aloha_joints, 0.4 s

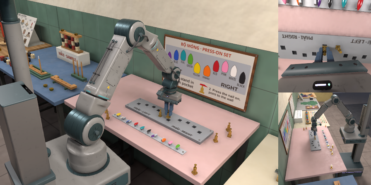R joints -12 35 -5 103 4 42 -11, 566 74 880, 0 0 -100, -29 96 0, 12. Torso joints 500. Base. Camera -279 -731 1581, 56 69 -45, 78 -63 1
[-0.211, 0.613, -0.085, 1.800, 0.069, 0.732, -0.200, 0.11, 0.500, 0.000, 0.000, 0.000]

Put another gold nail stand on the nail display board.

[-0.204, 0.632, -0.077, 1.793, 0.072, 0.721, -0.212, 0.00, 0.500, 0.000, 0.000, 0.000]
